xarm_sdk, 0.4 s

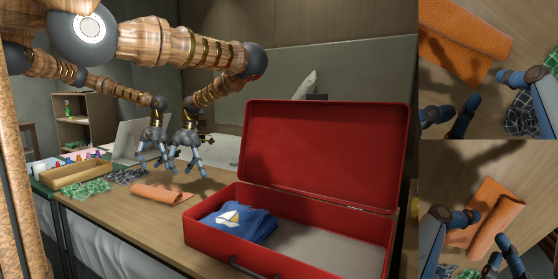R 576 34 113, -26 4 -96, -95 14 27, 40, tips 0 -30 179, 144 0 159, 0 30 179, -146 0 158. L 550 216 113, -26 4 -97, -95 15 26, 41, tips 0 30 179, 146 0 158, 0 -30 179, -146 0 157. Base. Camera -184 -768 502, 75 63 -23, 64 -77 -4
right.set_servo_cartesian([575.7, 33.5, 113.3, 164.5, 0.0, -98.6])
right.set_gripper_position(174)
right.move_thumb(0.0, -29.8, 179.0)
right.move_index(144.0, -0.1, 159.4)
right.move_middle(-0.1, 29.9, 178.8)
right.move_ring(-145.7, 0.0, 157.9)
left.set_servo_cartesian([550.3, 215.6, 113.2, 164.9, -0.3, -98.7])
left.set_gripper_position(177)
left.move_thumb(0.0, 30.2, 179.2)
left.move_index(145.8, 0.0, 157.6)
left.move_middle(0.2, -30.1, 178.8)
left.move_ring(-146.1, 0.0, 157.5)
base.move(0.0, 0.0, 0.0)

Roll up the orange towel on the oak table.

right.set_servo_cartesian([569.6, 32.3, 113.5, 166.3, -0.1, -98.5])
right.move_thumb(0.0, -30.2, 178.8)
right.move_index(146.2, -0.1, 157.9)
right.move_middle(0.0, 29.8, 179.0)
right.move_ring(-146.1, 0.0, 157.7)
left.set_servo_cartesian([543.7, 215.2, 112.8, 166.2, -0.2, -98.7])
left.set_gripper_position(175)
left.move_thumb(0.0, 30.5, 178.8)
left.move_index(146.7, -0.1, 157.2)
left.move_middle(0.2, -29.9, 178.7)
left.move_ring(-145.6, 0.0, 157.8)
base.move(0.1, 0.1, 0.0)
